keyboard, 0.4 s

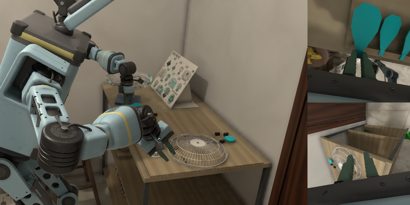R 92 580 964, 53 80 29, -68 60 -42, 23. L -105 673 1603, 0 100 0, 29 0 -96, 11. Base. Camera 754, 3 37 93, 100 -7 0

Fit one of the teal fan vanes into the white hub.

L> d1 r59 w23 e2 x11
